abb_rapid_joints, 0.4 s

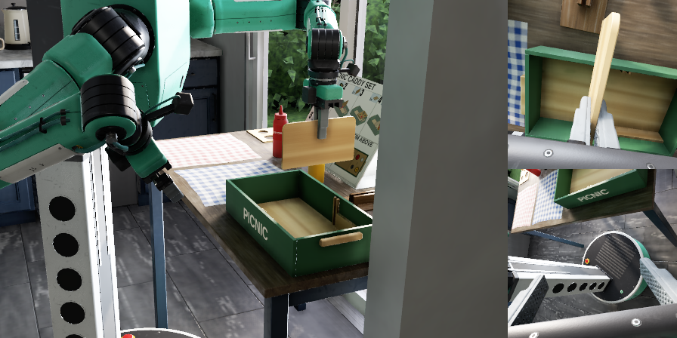R joints -47 44 71 125 124 -110 -24, 219 -466 293, 10 74 -66, 62 -57 -54, 110. L joints 92 23 -97 110 90 -85 116, 485 22 225, 0 1 -100, 48 -88 -1, 5. Torso joints 701. Base. Camera 477 -1405 630, -10 94 -33, 99 11 1
T_ROB_R: MoveAbsJ [-47.3,43.9,71.4,125.1,124.3,-109.5,-24.3], vmax, fine, tool0;
T_ROB_R: g_MoveTo 110.0;
T_ROB_L: MoveAbsJ [92.3,23.0,-96.6,110.4,90.0,-84.6,116.2], vmax, fine, tool0;
T_ROB_L: g_MoveTo 5.4;
Set_torso [700.8];
Set_base [0.0,0.0,0.0];

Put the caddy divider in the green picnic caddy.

T_ROB_R: MoveAbsJ [-47.3,43.7,71.0,125.1,123.9,-109.4,-24.7], vmax, fine, tool0;
T_ROB_L: MoveAbsJ [91.7,13.1,-96.4,114.5,89.4,-84.4,130.7], vmax, fine, tool0;
T_ROB_L: g_MoveTo 0.0;
Set_torso [703.7];
Set_base [0.0,0.1,0.0];
